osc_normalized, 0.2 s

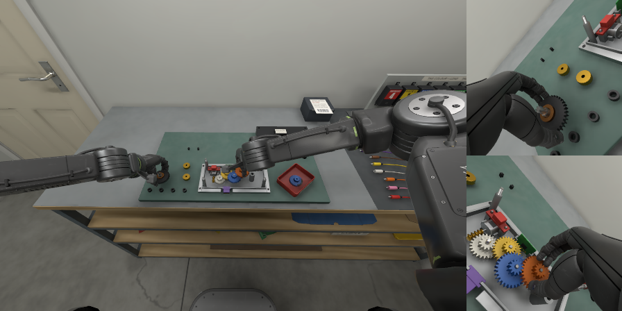R 500 -29 70, 0 -1 -100, 98 18 0, 29, tips 12 16 104, 20 58 105, 5 57 105, -8 35 50, -18 34 46. L 476 248 61, 0 0 -100, -98 18 0, 51, tips 12 -8 105, 20 -71 105, 6 -72 105, -9 -36 47, -18 -35 43. Base. Head 0 49. Camera 132 1 559, 66 0 -75, 0 -100 0

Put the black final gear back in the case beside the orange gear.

[0.001, -0.001, 0.065, 0.000, 0.000, 0.000, 0.28, 0.006, 0.011, 0.000, 0.000, 0.009, 0.000, 0.000, 0.010, 0.000, 0.000, 0.000, 0.013, -0.001, -0.006, 0.011, 0.001, -0.001, 0.087, 0.000, 0.000, 0.000, 0.11, 0.000, 0.000, 0.000, 0.000, 0.000, 0.000, 0.000, 0.000, 0.000, 0.000, 0.000, 0.000, 0.000, 0.000, 0.000, 0.000, 0.000, 0.000, 0.000, 0.000]
